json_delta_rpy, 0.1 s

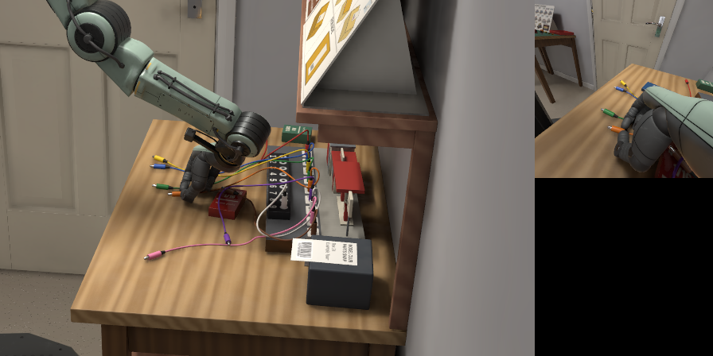R 454 -34 0, -46 1 -89, 3 100 0, 0, tips 22 41 129, 25 65 131, 8 52 89, -13 48 79. Camera 402 -1720 866, 12 89 -44, 99 -11 5

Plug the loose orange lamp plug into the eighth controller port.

{"arm": {"middle": {"middle_x": 0.0, "middle_y": 0.4, "middle_z": -1.0}}}
